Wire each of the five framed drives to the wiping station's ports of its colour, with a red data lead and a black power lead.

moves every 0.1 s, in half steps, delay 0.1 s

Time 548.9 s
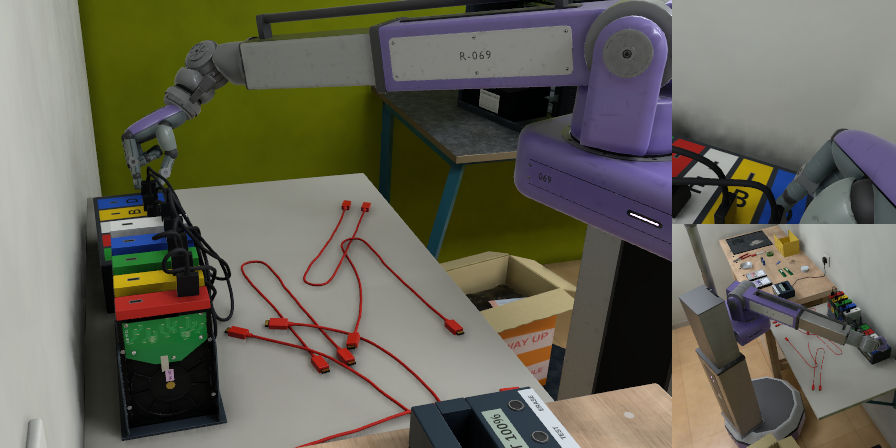C526 R427629544507588452403494475002t514531622i516564622m507533570r492528564l483531556e470584565

R499500498490502498500
R499500498492502497500
R500504500
R501504497498500496500
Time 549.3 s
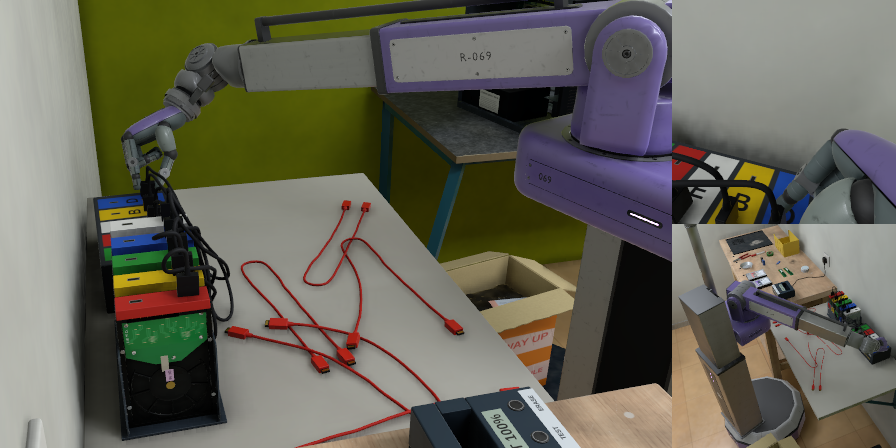C526 R426629544508585447403494476002t514531622i516564622m507533570r492528564l483531556e470586567

R502504499499498498500
R500504500501496497500
R500506500498502496500
R500506500498508496500
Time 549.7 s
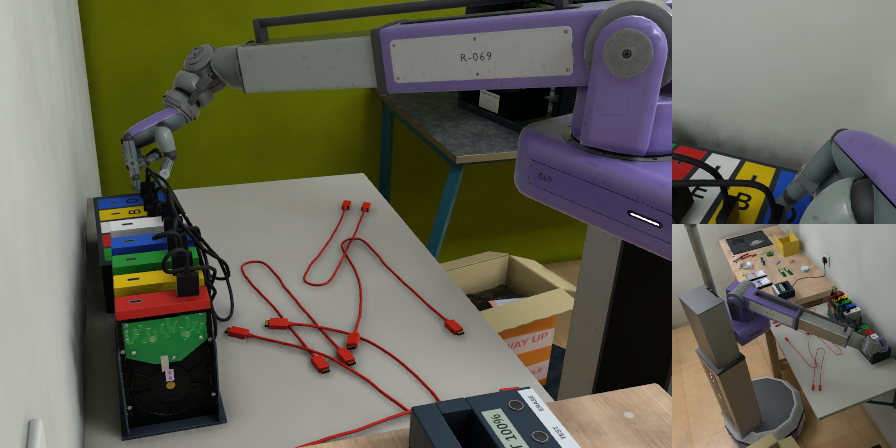C526 R426630544510584447403495475002t514532621i515564622m507533570r492528564l483531556e469586567

R500506500496506497500
R501506502496498497500
hold
hold
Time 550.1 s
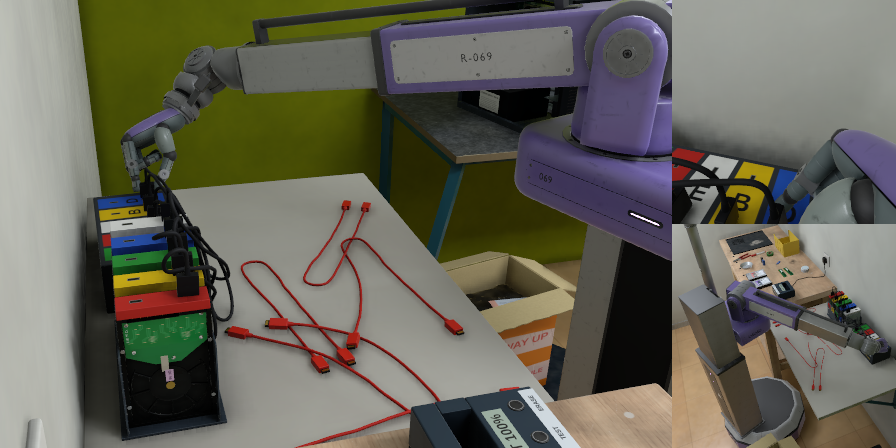C526 R426630544510582444403497478002t515532621i515564622m507533570r492528564l483531556e468587568

hold
R501506502497496499500t505536480i508460481
R499506503495492498500t506537479i509459480
R499506503497490499500i509458479
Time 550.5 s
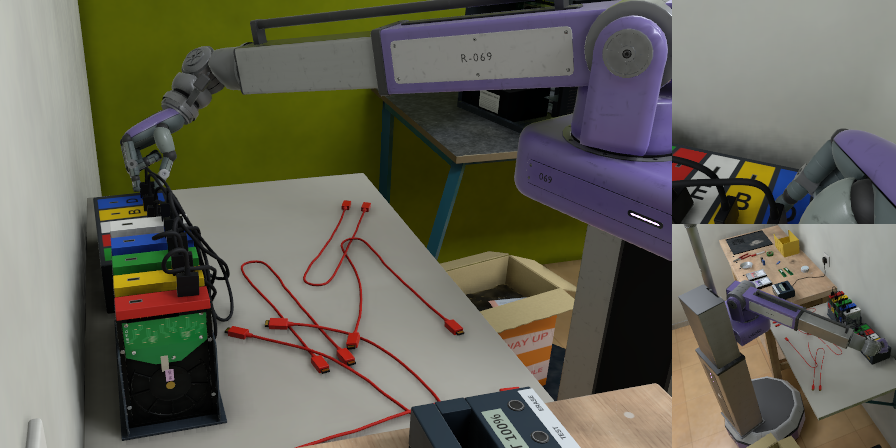C526 R426630544512581443403497476002t515532621i516564622m507533570r492528564l483531556e468587569

R499506503503492501500i508459480
R501506502507500501500
R503506501509506500500
R502506499512502501500
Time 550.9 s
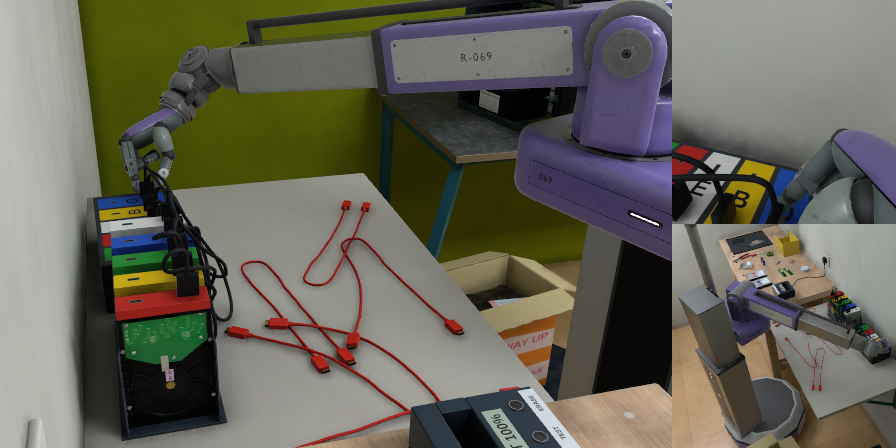C526 R426630545513582445404497473001t518532621i516564623m507533570r492528564l483531556e466587570

R502506499512496503500
R502506499514496502500t503537479
R504506498514502502500
R504508498510504502500
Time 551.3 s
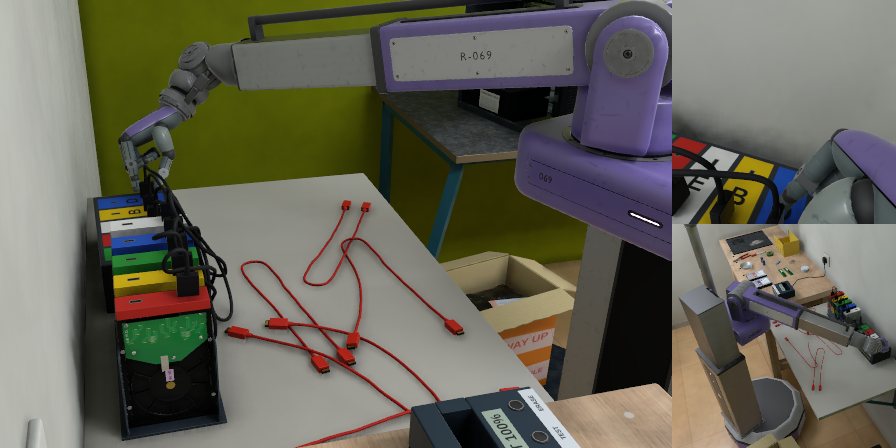C526 R426630545512587451404497472001t518532621i516564623m507533570r492528564l483531556e467585568

hold
hold
R502508504495496498500t502537479i508458479
R500510504489490496500
